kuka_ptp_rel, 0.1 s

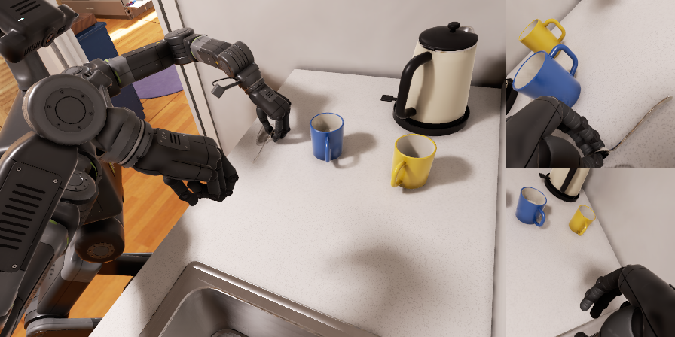R joints 51 106 3 125 -70 92 -144, 295 -374 236, -2 1 -100, 100 -3 -2, 24, tips 15 27 124, 24 66 126, 6 66 125, -9 40 66, -21 39 59. L joints 93 23 -81 96 -103 64 -160, 503 -40 24, -2 1 -100, -58 81 2, 0, tips 15 -40 124, 23 -52 125, 7 -52 125, -10 -42 56, -22 -42 51. Torso joints 227. Camera 322 -730 595, 11 72 -69, 94 -30 -16

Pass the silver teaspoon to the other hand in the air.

R: PTP_REL {A1 -7.58, A2 3.55, A3 3.03, A4 -0.80, A5 0.23, A6 -5.23, A7 1.94}
R: GRIP(24.2)
L: PTP_REL {A1 1.01, A2 -0.26, A3 0.54, A4 -0.01, A5 -0.08, A6 0.65, A7 2.02}
L: SET_ring({ring_x 0.4, ring_y -1.7, ring_z -1.0})
